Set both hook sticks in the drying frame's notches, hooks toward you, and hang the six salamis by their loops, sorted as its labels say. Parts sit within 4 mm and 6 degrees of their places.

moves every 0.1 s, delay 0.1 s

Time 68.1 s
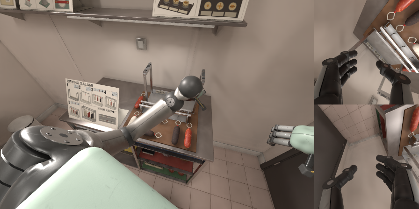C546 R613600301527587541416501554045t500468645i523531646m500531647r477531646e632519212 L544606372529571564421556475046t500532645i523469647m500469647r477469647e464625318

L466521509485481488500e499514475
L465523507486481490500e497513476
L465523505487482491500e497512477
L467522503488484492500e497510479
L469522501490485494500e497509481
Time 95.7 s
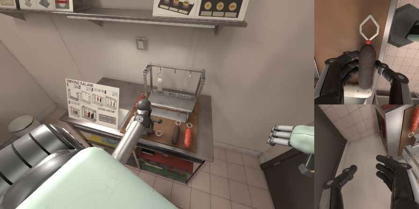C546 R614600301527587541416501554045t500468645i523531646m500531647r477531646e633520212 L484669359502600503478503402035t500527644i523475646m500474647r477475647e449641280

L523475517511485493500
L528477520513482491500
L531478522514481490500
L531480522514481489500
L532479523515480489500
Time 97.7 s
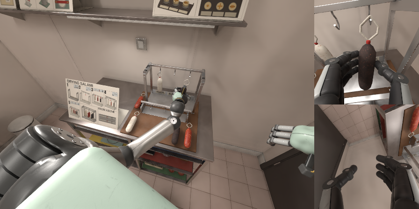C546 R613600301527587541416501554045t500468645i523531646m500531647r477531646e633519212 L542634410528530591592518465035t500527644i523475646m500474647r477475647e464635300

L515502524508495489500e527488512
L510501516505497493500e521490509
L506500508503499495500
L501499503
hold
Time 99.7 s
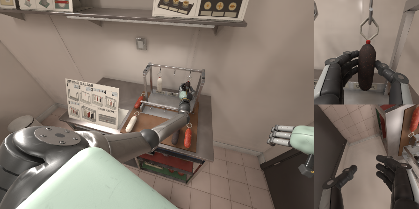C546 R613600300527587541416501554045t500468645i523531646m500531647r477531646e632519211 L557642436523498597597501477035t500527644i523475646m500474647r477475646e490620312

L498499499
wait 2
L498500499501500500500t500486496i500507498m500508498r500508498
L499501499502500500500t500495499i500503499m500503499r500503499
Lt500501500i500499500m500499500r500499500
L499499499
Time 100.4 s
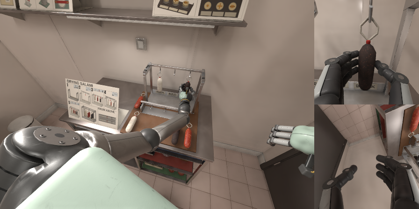C546 R613600300527587541416501554045t500468645i523531646m500531647r477531646e632519211 L557643436523497597597502477036t500528644i523475646m500474647r477475646e491619313

L498500499t500501500i500499500m500499500r500499500
Li500499500m500499500r500499500
Lt500503500i500497500m500497500r500497500
Lt500507500i500494500m500493500r500494500
Lm500494500
L498499499t500504500m500496500
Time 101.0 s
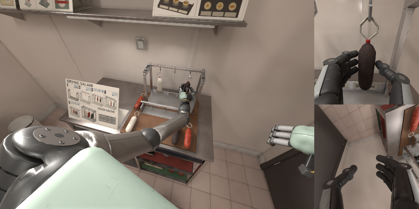C546 R613600301527587541416501554045t500468645i523531646m500531647r477531646e632519212 L557643436523496597597502477043t500531645i523471647m500470647r477471646e492619313

L497498494i500498500r500498500
L495497488
L491495479499500500500
L488492470497500500500e473524481
L483490462495500501500
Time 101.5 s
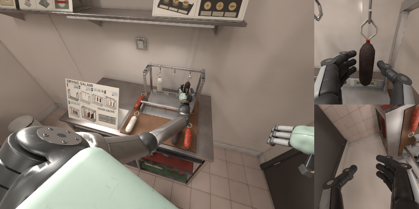C546 R613600300527587541416501554045t500468645i523531646m500531647r477531646e632519211 L555642431523497597597501477051t500535645i523467646m500467647r477467646e486624308

L479488458492500502500
L474487457490500503500
L469488461489500503500e468515477
L462492470487499503500e468511483
L455495482486499504500
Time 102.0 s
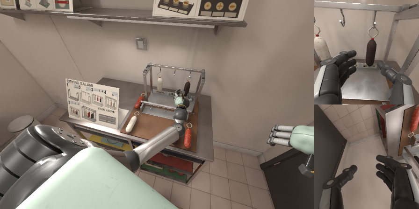C546 R613600301527587541416500554045t500468645i523531646m500531647r477531646e632520212 L544637409524514596597502476051t500535645i523467646m500467647r477467646e467637294

L449499493486499504500
L445502500486498504500
L444503502486498504500
L443503503485498504500e473498502
L445504505485498504500
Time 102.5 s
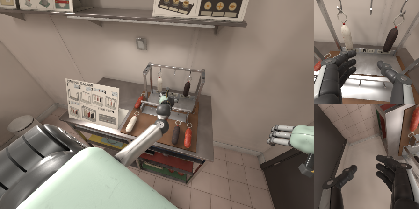C546 R613600301527587541416501554045t500468645i523531646m500531647r477531646e633520212 L517637404519541589597503478051t500535645i523467646m500467647r477467646e451639289

L447506509486498504500
L450510514486498504500
L454513519486499504500
L456516524486499504500
L458518527487499504500
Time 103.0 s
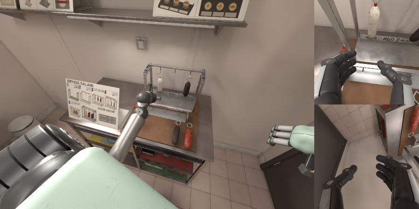C546 R614600301527587541416501554045t500468645i523531646m500531647r477531646e633520212 L488643410512564576598505480051t500535645i523467646m500467647r477467646e452639288

L458518528487499504500
L458518527487499504500
L460515526488498504500
L464513523489498503500
L473510516492499503500
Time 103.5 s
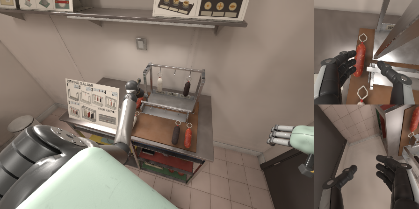C546 R613600301527587541416501554045t500468645i523531646m500531647r477531646e633520212 L465653425505582557598507481051t500535645i523467646m500467647r477467646e459633305

L484506509495500502500
L492502504
hold
hold
hold
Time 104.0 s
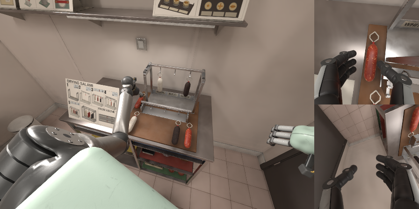C546 R613600301527587541416501554045t500468645i523531646m500531647r477531646e633519211 L457657430503587550598507481051t500535645i523467646m500467647r477467646e457629313

hold
hold
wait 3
L501501500498500499500
L501503502496501498500
L502506504492502496500
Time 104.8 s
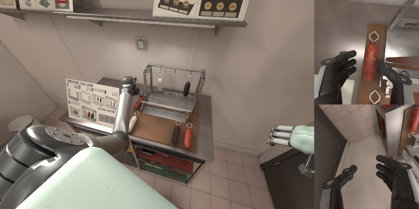C546 R613600301527587541416501554045t500468645i523531646m500531647r477531646e633520212 L457658431504587548598506481051t500535645i523467646m500467647r477467646e457629313

L503509505489503495500
L503512506487504494500
L503513506487504493500
L504514505488504493500
L504514504490503495500
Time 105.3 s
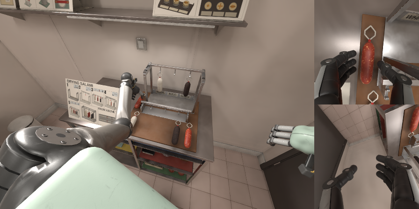C546 R613600301527587541416501554045t500468645i523531646m500531647r477531646e633519211 L459665434516595528596491475051t500535645i523467646m500467647r477467646e460619326

L504514503494502497500
L503513502497501498500
L502510501498501499500
L501505500
L501502499500500500500
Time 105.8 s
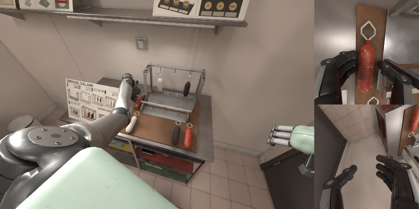C546 R613600300527587541416501554045t500468645i523531646m500531647r477531646e633519211 L461672436522596518595483473051t500535645i523467646m500467647r477467646e458610335

hold
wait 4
L500498498
hold
hold
hold
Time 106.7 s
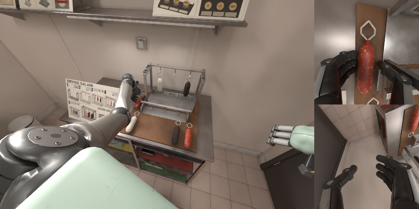C546 R613600300527587541416501554045t500468645i523531646m500531647r477531646e633519211 L461673436522596518595484473051t500535645i523467646m500467647r477467646e458610335

Lt500497500i500503500m500504500r500503500
Lt500493500i500507500m500507500r500507500
Lt500490500i500510500m500510500r500510500
Lt500495500i500505500m500505500r500505500
Lt500495500i500505500m500505500r500501500
Lt500499500i500501500m500501500r500501500
Lt500493498i500504499m500505499r500504499
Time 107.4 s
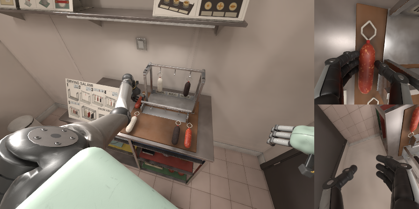C546 R613600300527587541416501554045t500468645i523531646m500531647r477531646e633519211 L461673436522596518595484473036t500528645i523475647m500474647r477474647e458610335

Lt500486496i500506498m500508498r500508498
Lt500482494i500509498m500511497r500510498
Lt500484495i500507498
L499497498i500507499m500512497r500511498
L499493498t500486496i500506499
L498485497t500487496i500505499m500510497r500509498
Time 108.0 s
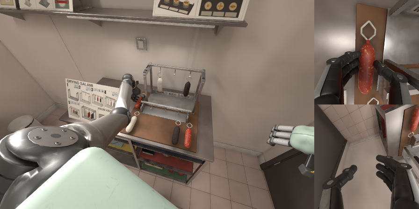C546 R613600300527587541416501554045t500468645i523531646m500531647r477531646e633519211 L461673435522596518595483473031t500525644i523479646m500475647r477475647e458610335

L497477495500499500500t500488497i500504499
L495473490498497500500t500489497i500503499m500508498r500507498
L493473482496493501500t500490497i500502499
L491476473493488503500t500491497m500507498r500506498
L490480464490483504500
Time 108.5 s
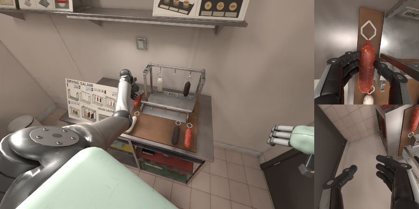C547 R613600300527587541416501554045t500468645i523531646m500531647r477531646e633519211 L459662431520596517596483479032t500525645i523479646m500476647r477475647e460613331

L490484459489480504500i500501500
L491486457489479505500
L498488460494483505500i500502500e494518479
L508490464501489506500e497521472
L521493471509496508500
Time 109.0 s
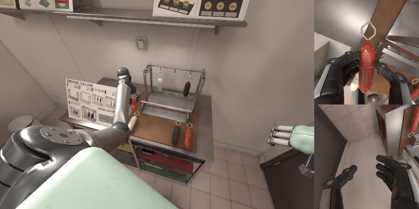C546 R613600300527587541416501554045t500468645i523531646m500531647r477531646e633519211 L455654410509599507598490515032t500525644i523479646m500476647r477475647e457624320

L531494477516502509500
L537496480521507509500
L538496481523508509500
L537496483523508509500
L536496484522507509500
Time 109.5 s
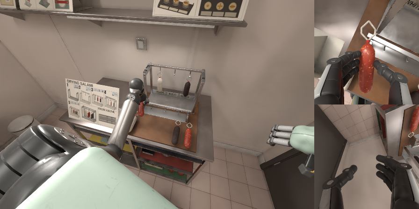C546 R613600301527587541416501554045t500468645i523531646m500531647r477531646e632519212 L472650399494592538600503510032t500526644i523479646m500476647r477476647e447636299

L534496486521507508500
L528496489518507506500
L525495492515507504500e465460541
L524492495514508501500
L526486500514511497500
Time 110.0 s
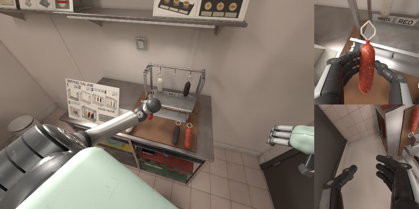C546 R614600301527587541416501554045t500468645i523531646m500531647r477531646e633520212 L491649392490571569599515499032t500526644i523479646m500476647r477476646e417619313

L526481505514514492500
L525477510511516488500e487479509
L524473513509518485500e487505485
L524472514509519483500e487513478
L523473516510518483500e489504487
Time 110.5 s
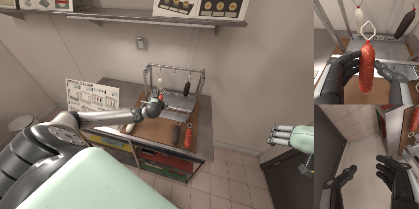C546 R613600301527587541416501554045t500468645i523531646m500531647r477531646e633519211 L506639394521554582597502475032t500526644i523479646m500476647r477476646e408604323

L523476519511517484500e495499496
L521481523512513487500
L518489529515507490500
L515498534518501492500
L512506538520495495500
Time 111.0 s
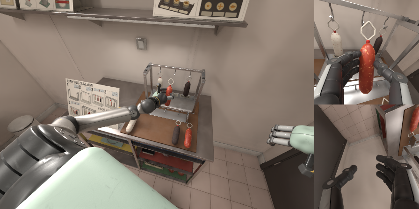C546 R614600301527587541416501554045t500468645i523531646m500531647r477531646e633520212 L519629405553527580585487449032t500526644i523479646m500476647r477476646e408608319

L510509539521491496500
L509509536520490497500
L507508532517491498500e553519503
L505505523512493498500e541510505
L502501514508496499500
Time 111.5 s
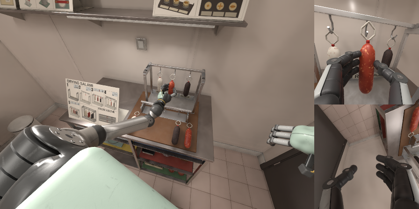C546 R613600301527587541416501554045t500468645i523531646m500531647r477531646e633519212 L524634424543494590590497457032t500526644i523479646m500476647r477476646e432622318

hold
L498497502501499500500
hold
L499498500
hold
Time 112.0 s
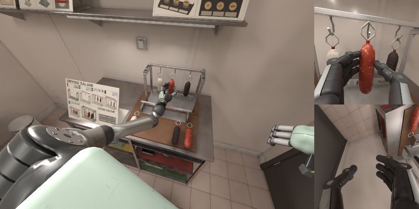C546 R613600301527587541416501554045t500468645i523531646m500531647r477531646e633519211 L525635428539487591592499460032t500526644i523479646m500476647r477476646e439623319

hold
L499498500
hold
hold
L500499502501500500500
L502500505503501499500
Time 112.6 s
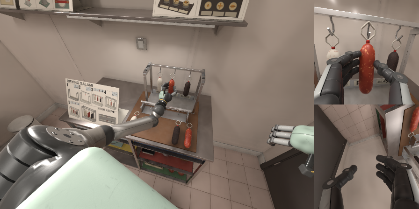C546 R613600301527587541416501554045t500468645i523531646m500531647r477531646e633519211 L525635428539487591592499460032t500526644i523479646m500476647r477476646e439623319

L505501509505502499500
L507503513506503499500
L507503515505503499500
L506505514504502500500
L505507512503501500500
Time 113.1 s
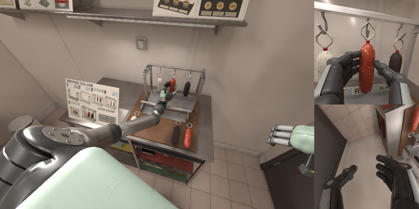C546 R613600301527587541416501554045t500468645i523531646m500531647r477531646e633519211 L528636434542480588590501457032t500526644i523479646m500476647r477476646e447623321

L503508510502500499500
L502507507502500499500
L501506504
L501505502501500500500
L500502501
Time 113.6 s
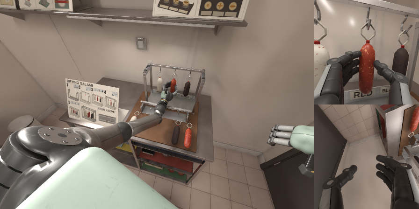C546 R613600300527587541416501554045t500468645i523531646m500531647r477531646e632519211 L530641440543476587590502456032t500526644i523479646m500476647r477476646e459622323

L499501499
L498499499
hold
hold
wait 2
L499500500501500499500t500495499i500501500m500504499r500503499
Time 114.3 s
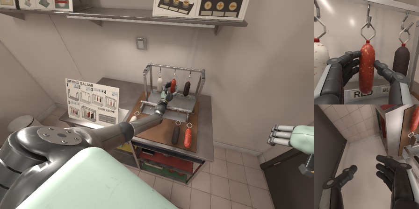C546 R613600300527587541416501554045t500468645i523531646m500531647r477531646e633519211 L530642440543475587590502456032t500526644i523479646m500476647r477476646e462622323

L499501500502500499500t500499500i500501500m500501500r500501500
Lt500501500i500499500m500499500r500499500
Lm500499500
Lt500501500i500498500m500499500r500499500
Lt500501500i500498500m500498500r500498500
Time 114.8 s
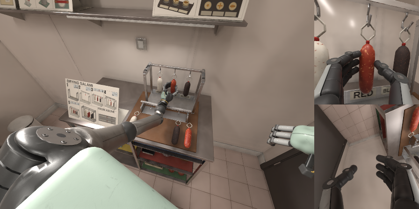C546 R613600300527587541416501554045t500468645i523531646m500531647r477531646e632519211 L530643441543473586590502456035t500527645i523478646m500474647r477474646e465621323

L499500499t500505500i500494500m500495500r500495500
Lt500508500i500490500m500492500r500492500
Lt500507500r500494500
L498499498i500493500
L496498494
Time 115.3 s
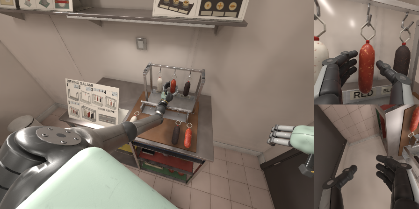C546 R613600301527587541416501554045t500468645i523531646m500531647r477531646e632519211 L530643441543473586590502456048t500533645i523469646m500467647r477468647e465621323

L494497489
L490495480499500501500
L487493471497500501500e455507492
L486490463495500501500e448503491
L487488458493500502500e448500489
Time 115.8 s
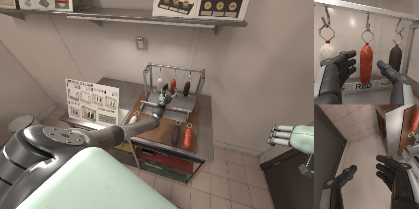C546 R613600300527587541416501554045t500468645i523531646m500531647r477531646e633520211 L526641431543477587590502456051t500535645i523467646m500466647r477467647e450625319

L489485456491499504500e451497489
L491481454490499506500e454492491
L491475458491498511500e461488496
L490468463492497516500e469486500
L490463468493496520500e479486505
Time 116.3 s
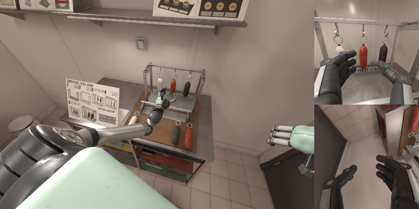C546 R614600301527587541416501554045t500468645i523531646m500531647r477531646e633520212 L520632408541499591591507459051t500535645i523467646m500466647r477467647e423621315

L491463473494495523500e492489509
L492471480493496524500
L494480487491497524500
L496490493489499524500
L498499497487500522500
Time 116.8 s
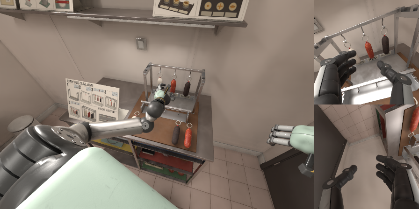C546 R614600301527587541416501554045t500468645i523531646m500531647r477531646e633520212 L516619396530525592585537462051t500535645i523467646m500466647r477467647e419616319

L497503499487500522500
L497503498488502522500
L497502495490507521500
L496503492492511519500
L495503490493516517500
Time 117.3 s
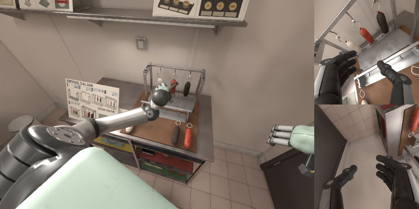C546 R613600301527587541416501554045t500468645i523531646m500531647r477531646e633519211 L514621394517557581559560446051t500535645i523467646m500466647r477467647e426616323

L496503490494519516500
L496511494494520516500
L497517500494520515500
L499529505492520515500
L500535509491519515500
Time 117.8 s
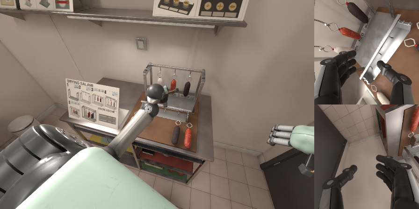C546 R614600301527587541416501554045t500468645i523531646m500531647r477531646e633520212 L512628392523572565515564424051t500535645i523467646m500466647r477467647e447636300

L501536511491517514500
L500534510492516512500
L500525507495512509500
L499516504496508506500
L498507502498504503500
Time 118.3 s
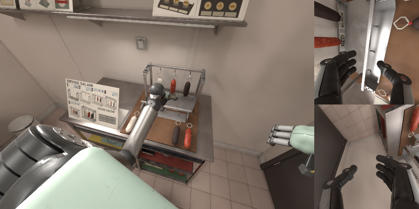C546 R613600301527587541416501554045t500468645i523531646m500531647r477531646e632519212 L512646397521585548480552417051t500535645i523467646m500466647r477467647e465637295

hold
hold
L501502502499499501500t500499500i500501500m500502499r500501500
L502507506497499502500t500495500i500504500m500506499r500505500
L502514511495499504500t500492500i500508500r500508500
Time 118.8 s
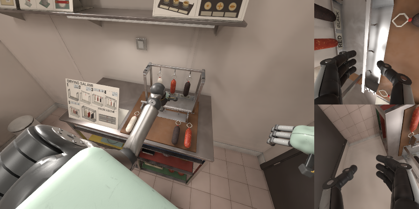C546 R613600301527587541416501554045t500468645i523531646m500531647r477531646e633519212 L512648398520587546477549416050t500535645i523467646m500467647r477467647e466636297

L503518515494498505500t500495500i500510500m500505500r500505500
L503519515494498505500t500495500i500504500m500504500r500505500
L503519512495499504500t500495500i500504500m500504500r500504500
L502517508497499502500m500504500
L501513505t500496499m500502500
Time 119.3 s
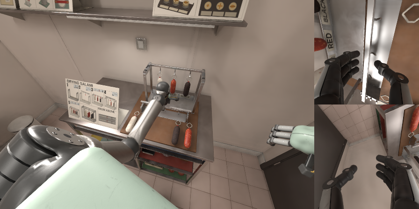C546 R613600301527587541416501554045t500468645i523531646m500531647r477531646e632519211 L514659406511593536476538411035t500527645i523475646m500474646r477475647e468631306

L500509503500500500500t500499500i500500501
L500506501t500499500i500500501
L500502500500500500500t500493498i500503499m500503499r500504499
L499500500t500500501i500501500m500501500r500501500
hold
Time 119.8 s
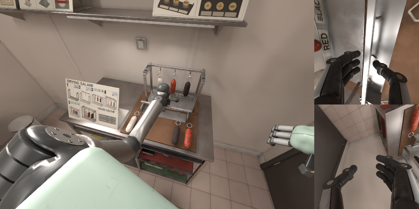C546 R613600301527587541416501554045t500468645i523531646m500531647r477531646e633519212 L515663407510593535476537410028t500523644i523477646m500477646r477478646e470630308

Lt500503501m500500501r500499501
Lt500499500i500501500r500501500
Lt500495500i500505500m500504500r500505500
Lm500505500
Lt500495500i500505500m500505500r500505500
Lt500495500i500505500m500505500r500505500
Lt500495500i500505500m500505500r500505500
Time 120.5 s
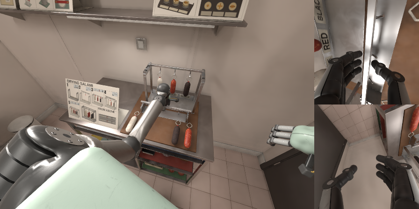C546 R613600301527587541416501554045t500468645i523531646m500531647r477531646e633519212 L514663408510593535476537410022t500520645i523481647m500481647r477482647e470630308

Lt500495500i500505500m500505500r500505500
Lt500501500i500505500m500505500r500505500
Lt500501500i500505500m500505500r500501500
Lt500499500i500501500m500501500
Lt500493498i500501499m500501499r500502499
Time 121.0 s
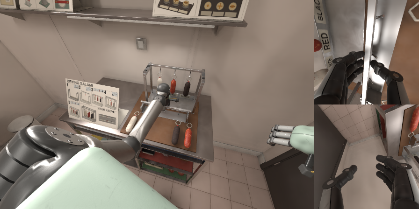C546 R613600301527587541416501554045t500468645i523531646m500531647r477531646e633519212 L514663408510593535476537410013t500518645i523487647m500487647r477487647e470630308

Lt500488496i500503498m500502499r500505498
Lt500487495i500505498m500504498r500506498
L499495499499500500500i500506498m500505498
L499489499r500507498
L499478498
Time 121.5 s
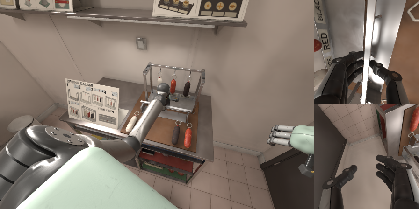C546 R613600301527587541416501554045t500468645i523531646m500531647r477531646e633519212 L514662407510593535476536410010t500515645i523487647m500487646r477487647e470630308

L499468497502500500500
L499458496505500499500r500506498
L500453495507500498500
L502449494510499497500
L504447494512499497500
